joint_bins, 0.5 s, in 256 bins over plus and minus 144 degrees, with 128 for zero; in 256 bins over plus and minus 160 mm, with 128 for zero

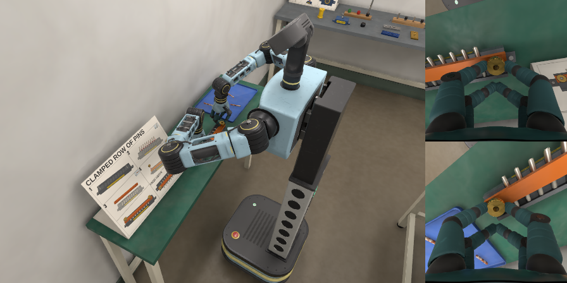R joints 77 41 -102 109 73 -75 8, 408 -126 59, 0 0 -100, 44 90 0, 20, tips 19 -18 130, 19 18 132, -19 5 126, -19 -5 126. L joints 70 41 -95 112 69 -80 -24, 391 115 58, 0 0 -100, 14 99 0, 20, tips 19 18 130, 19 -18 131, -19 -5 126, -19 5 126. Torso joints 697. Base. Camera -191 911 1134, 37 -59 -72, -85 -53 1

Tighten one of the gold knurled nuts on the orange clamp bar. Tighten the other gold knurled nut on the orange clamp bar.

127 129 128 129 128 128 140 11 128 128 128 128 128 128 128 128 128 128 128 128 129 127 127 128 129 129 119 12 128 128 128 128 128 128 128 128 128 128 128 128 128 128 128 128
